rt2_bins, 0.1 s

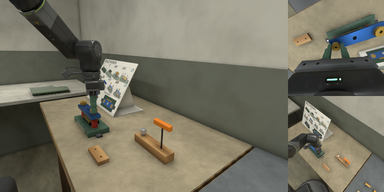R 394 320 105, 0 0 -100, 4 100 0, 28. Base. Camera 330 -331 342, 38 88 -28, 92 -39 2

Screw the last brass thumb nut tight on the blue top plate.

0 128 128 128 128 128 85 254 128 128 128
